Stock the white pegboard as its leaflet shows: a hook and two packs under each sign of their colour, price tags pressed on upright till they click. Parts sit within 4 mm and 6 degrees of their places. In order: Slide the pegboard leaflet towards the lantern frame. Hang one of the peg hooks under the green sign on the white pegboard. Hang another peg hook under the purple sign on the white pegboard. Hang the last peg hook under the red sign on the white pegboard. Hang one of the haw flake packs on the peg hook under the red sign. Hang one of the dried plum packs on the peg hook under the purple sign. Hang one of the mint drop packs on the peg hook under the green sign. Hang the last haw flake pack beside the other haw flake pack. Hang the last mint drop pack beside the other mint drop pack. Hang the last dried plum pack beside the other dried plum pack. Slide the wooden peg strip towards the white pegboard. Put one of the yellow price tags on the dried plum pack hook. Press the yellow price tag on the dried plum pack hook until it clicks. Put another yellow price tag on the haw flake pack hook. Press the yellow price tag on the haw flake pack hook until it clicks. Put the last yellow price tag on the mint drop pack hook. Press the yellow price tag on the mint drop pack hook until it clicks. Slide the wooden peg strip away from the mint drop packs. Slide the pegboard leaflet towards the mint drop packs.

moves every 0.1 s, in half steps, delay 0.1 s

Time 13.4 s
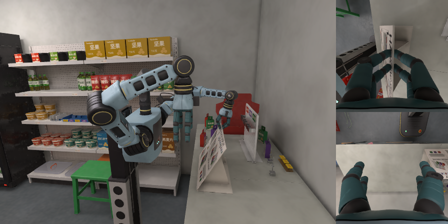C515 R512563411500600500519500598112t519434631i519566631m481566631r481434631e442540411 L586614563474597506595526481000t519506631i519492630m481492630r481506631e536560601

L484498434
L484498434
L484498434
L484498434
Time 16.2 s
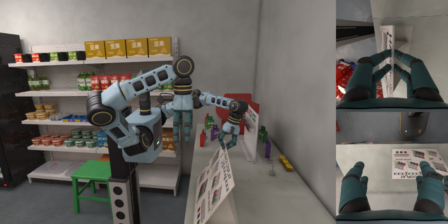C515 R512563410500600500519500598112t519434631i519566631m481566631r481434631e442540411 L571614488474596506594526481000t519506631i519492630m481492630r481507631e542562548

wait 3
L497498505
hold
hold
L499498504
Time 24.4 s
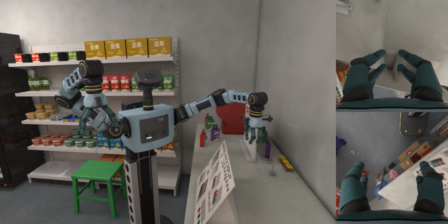C515 R430563434500600500582500557112t519434631i519566631m481566631r481434631e380540482 L610609491499600508501508400024t519520631i519480631m481480631r481520631e582563558

L621578579492528498500
L614586580492524498500
L605590582492520498500
L594588578494516499500
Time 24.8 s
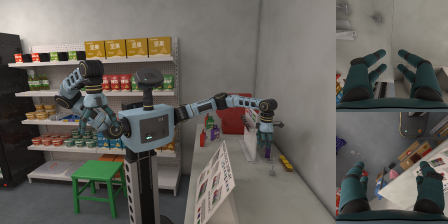C515 R430563434500600500582500557112t519434631i519566631m481566631r481434631e380540482 L631622504499600503484503401024t519520631i519480631m481480631r481520631e586571563

L580580570497512498500
L563568559497510498500
L547554547
L530538533499504497500
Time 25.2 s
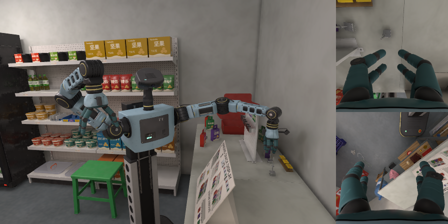C515 R431563434500600500582500557112t519434631i519566631m481566631r481434631e380540482 L646636515499600501476500403024t519520631i519480631m481480631r481520631e588578564

L518524521499502497500
hold
hold
hold
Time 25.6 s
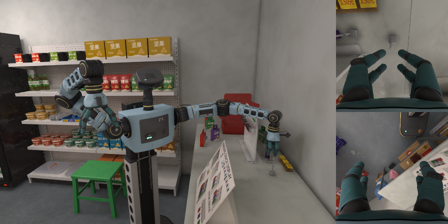C515 R431563434500600500582500557112t519434631i519566631m481566631r481434631e380540482 L650642520500600500474500403024t519520631i519480631m481480631r481520631e588581564

L499498502
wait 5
L496498500
L494498499
hold
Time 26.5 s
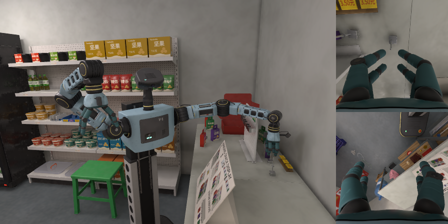C515 R430563434500600500582500557112t519434631i519566631m481566631r481434631e380540482 L651642520500600500474500403024t519520631i519480631m481480631r481520631e588581564

hold
hold
L500528504500502500500
L501558507
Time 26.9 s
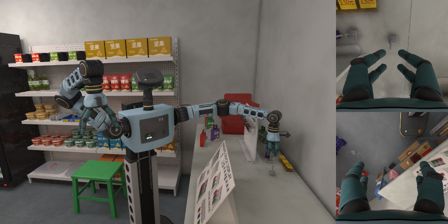C515 R430563434500600500582500557112t519434631i519566631m481566631r481434631e380540482 L650642520500600500474500403024t519520631i519480631m481480631r481520631e588581565

L501588507
L499600506
L498594503
L496580503
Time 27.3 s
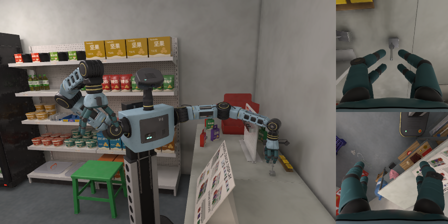C515 R431563434500600500582500557112t519434631i519566631m481566631r481434631e380540482 L651656520499600500473500404024t519520631i519480631m481480631r481520631e589586564

L497554501
L497534501
L497516501
hold
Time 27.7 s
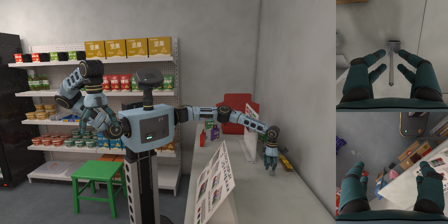C515 R431563434500600500582500557112t519434631i519566631m481566631r481434631e380540482 L650665520500600500473500404024t519520631i519480631m481480631r481520631e589591562

hold
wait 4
L499498502t500495500i500504500m500504500r500496500
L501498503
Lt500495500i500504500m500504500r500496500
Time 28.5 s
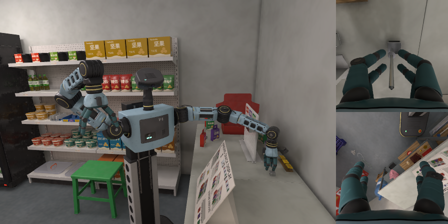C515 R430563434500600500582500557112t519434631i519566631m481566631r481434631e380540482 L651666521500600500473500404023t519519631i519480631m481480631r481520631e589592562

Lt500495500i500504500m500504500r500496500
Lt500495500i500504500m500504500r500496500
Lt500495500i500504500m500504500r500496500
Lt500495500i500504500m500504500r500496500
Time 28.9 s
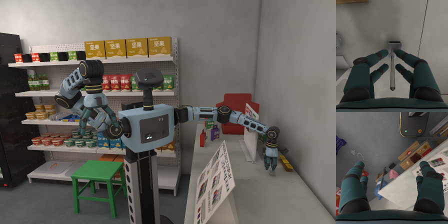C515 R430563434500600500582500557112t519434631i519566631m481566631r481434631e380540482 L651666521500600500473500404011t519513631i519485631m481485631r481515631e589592561

Lt500495500i500504500m500504500r500496500
Lt500495500i500504500m500504500r500496500
Lt500499499i500502500m500504500r500496500
Lt500500499i500499500m500504500r500496500
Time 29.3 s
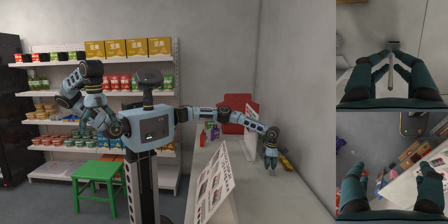C515 R430563434500600500582500557112t519434631i519566631m481566631r481434631e380540482 L651666521500600500473500404003t519508632i519488631m481490631r481511631e589592561

Lm500504500r500496500
Li500501499m500502500
Lt500497499i500507498m500503498r500496498
Lm500503498
